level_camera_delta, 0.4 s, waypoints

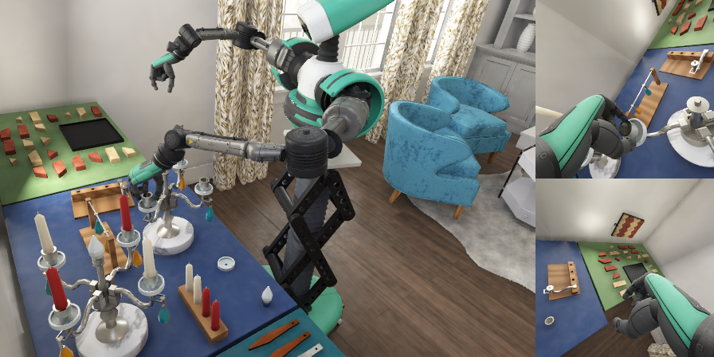R -347 476 1348, -1 100 -5, -96 1 29, 24, tips 15 20 124, 15 74 125, 6 44 74, -10 41 66, -22 40 59. L -285 627 870, 1 100 5, 100 -2 6, 20, tips 16 -23 124, 15 -71 126, 7 -44 69, -10 -41 61, -22 -40 55. Base. Camera 891, 5 52 85, 100 -9 0

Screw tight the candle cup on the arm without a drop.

R500501500500500500501t500500500i500500500m500500499l501500499 L499500500499404497501t500500500i500500500m500500503r500502503l501501503 B500500499
